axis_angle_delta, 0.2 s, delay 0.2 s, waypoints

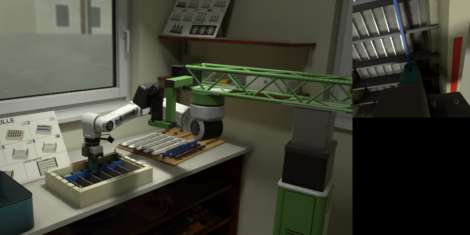R 771 212 47, 1 0 -100, 98 -19 1, 3. Base. Camera -322 1280 678, 51 -82 -25, -84 -54 3

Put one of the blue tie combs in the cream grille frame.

position: 0.0 0.0 0.0; gripper: 0.0
base: 0.0 0.0 0.0
